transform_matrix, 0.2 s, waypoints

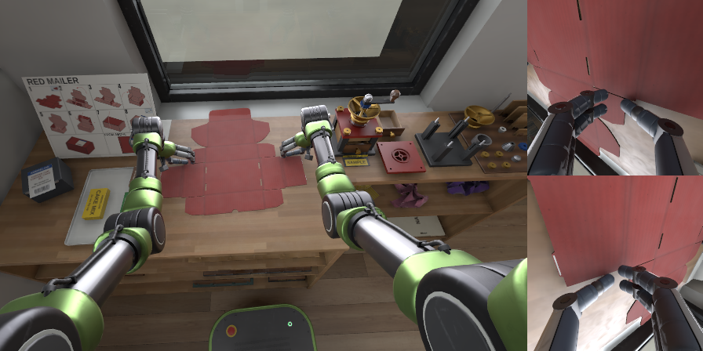R 705 -161 19, 15 55 -83, -10 84 54, 5, tips 0 -10 144, 12 13 146, -12 13 146. L 708 221 23, 16 -54 -83, 9 84 -53, 17, tips 0 16 144, 12 -18 147, -12 -18 147. Base. Camera 103 -6 819, 54 -6 -84, -10 -99 0
right matrix: -0.984 -0.104 0.147 0.705 -0.007 0.838 0.545 -0.161 -0.180 0.535 -0.825 0.019; gripper: 0.005; thumb: 0.000 -0.010 0.144; index: 0.012 0.013 0.146; middle: -0.012 0.013 0.146
left matrix: -0.983 0.089 0.159 0.708 -0.010 0.843 -0.537 0.221 -0.182 -0.530 -0.828 0.023; gripper: 0.017; thumb: 0.000 0.016 0.144; index: 0.012 -0.018 0.147; middle: -0.012 -0.018 0.147
base: 0.000 0.000 0.000

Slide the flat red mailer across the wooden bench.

right matrix: -0.985 -0.099 0.141 0.677 -0.006 0.838 0.546 -0.178 -0.172 0.537 -0.826 0.015; gripper: 0.017; thumb: 0.000 -0.022 0.148; index: 0.012 0.014 0.146; middle: -0.012 0.014 0.146
left matrix: -0.985 0.083 0.148 0.678 -0.010 0.840 -0.542 0.203 -0.170 -0.536 -0.827 0.017; gripper: 0.028; thumb: 0.000 0.027 0.147
